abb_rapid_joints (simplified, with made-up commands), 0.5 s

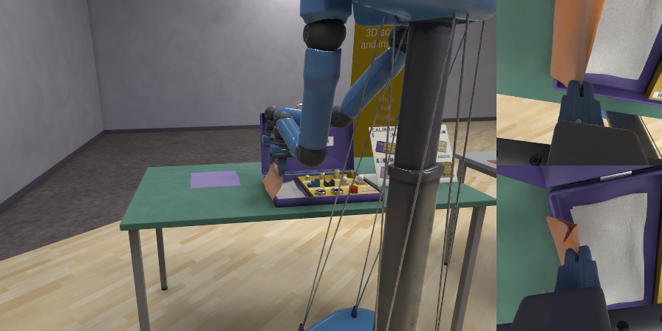R joints -19 31 64 0 -95 49, 587 -43 135, -1 -1 -100, -50 -87 1, 2. L joints -26 4 103 0 -106 -5, 419 54 136, 0 0 -100, -51 -86 0, 2. Torso joints 801. Base. Camera -619 1030 594, 76 -58 -29, -61 -79 -1
T_ROB_R: MoveAbsJ [-18.8,30.5,63.9,-0.2,-94.8,48.9], v10, fine, tool0;
T_ROB_R: g_MoveTo 2.0;
T_ROB_L: MoveAbsJ [-25.8,3.7,102.8,-0.2,-106.4,-4.6], v10, fine, tool0;
T_ROB_L: g_MoveTo 2.1;
Set_torso [800.7];
Set_base [0.0,0.0,0.0];

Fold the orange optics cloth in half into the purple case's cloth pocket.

T_ROB_R: g_MoveTo 1.2;
T_ROB_L: g_MoveTo 1.8;
